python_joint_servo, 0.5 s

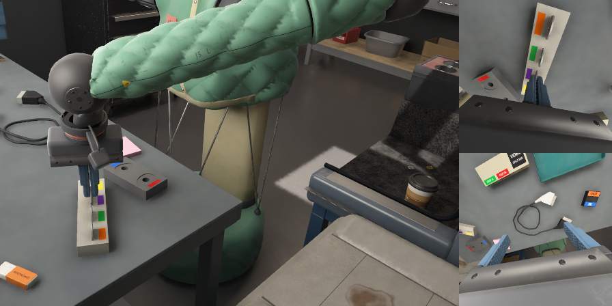R joints 106 23 -86 101 106 -97 80, 695 61 239, 0 0 -100, 0 -100 0, 110. L joints -40 120 29 109 116 -69 -87, 690 454 52, -6 -13 -99, 89 -45 0, 2. Torso joints 462. Camera 959 1038 503, -62 -60 -50, -73 68 9
right.servo_j([1.854, 0.405, -1.493, 1.764, 1.858, -1.700, 1.389])
right.gripper.move(0.110)
left.servo_j([-0.702, 2.089, 0.513, 1.896, 2.022, -1.200, -1.518])
left.gripper.move(0.002)
torso.move(0.462)

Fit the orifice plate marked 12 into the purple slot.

right.servo_j([1.854, 0.403, -1.493, 1.763, 1.858, -1.700, 1.389])
left.servo_j([-0.682, 2.111, 0.487, 1.931, 1.938, -1.175, -1.455])
left.gripper.move(0.000)
